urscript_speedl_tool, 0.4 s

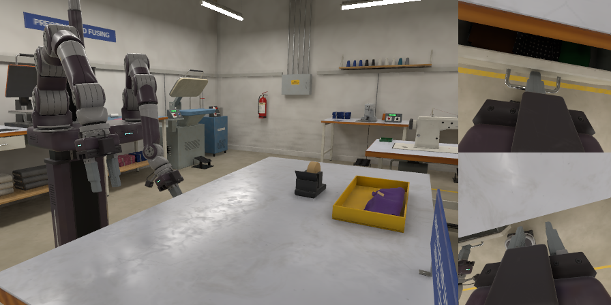R -310 230 775, 16 98 -11, -58 0 -81, 44. L -175 404 1126, 51 81 -30, -51 0 -86, 0. Base. Camera 1195, 0 19 98, 100 0 0

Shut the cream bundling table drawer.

speedl(in_tool([0.000, 0.000, 0.000, 0.00, 0.00, 0.00]), a=5) # right
rq_move(135) # right
speedl(in_tool([0.063, -0.001, 0.050, 0.00, 0.10, 0.00]), a=5) # left
rq_move(255) # left
set_base([0.000, 0.000, 0.000])
